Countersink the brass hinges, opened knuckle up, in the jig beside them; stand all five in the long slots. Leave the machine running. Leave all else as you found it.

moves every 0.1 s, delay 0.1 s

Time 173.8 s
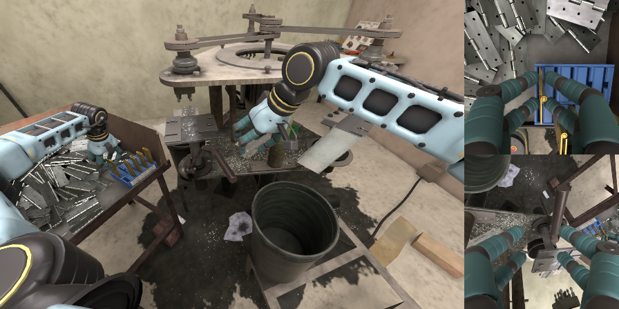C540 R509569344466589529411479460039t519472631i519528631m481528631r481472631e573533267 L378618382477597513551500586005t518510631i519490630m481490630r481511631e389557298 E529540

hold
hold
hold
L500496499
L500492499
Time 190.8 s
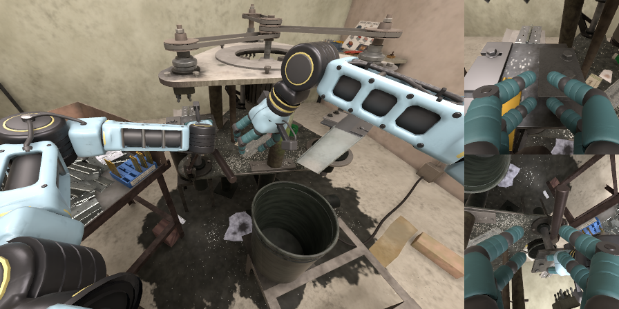C540 R509569344466589529411479460039t519472631i519528631m481528631r481472631e572534267 L467589394480540589598500522012t518514631i519486631m481486631r481514631e407550319 E529540

L490501497
L491500497
L492500497
L494499497
L496497498
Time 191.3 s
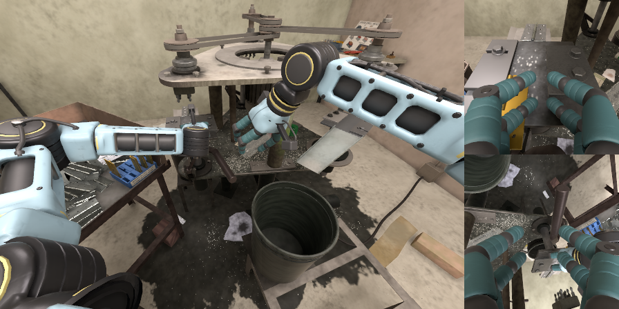C540 R509569344466589529411479460039t519472631i519528631m481528631r481472631e572534267 L463590394480540589598500521012t518514631i519486631m481489630r481514631e404551316 E529540

L497495498m500495501
L498491499
L497488498m500493502
L496485498m500491502
L493484497m500491503
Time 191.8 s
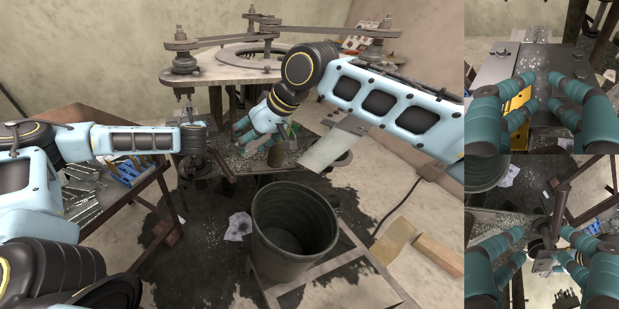C540 R509569344466589529411479460039t519472631i519528631m481528631r481472631e572534267 L462588393480541589598500521012t518514631i519486631m481491629r481514631e403551315 E529540

L489485496m500490503
L486487496m500490503
L483491495m500490503
L481494495m500489503
L480500495
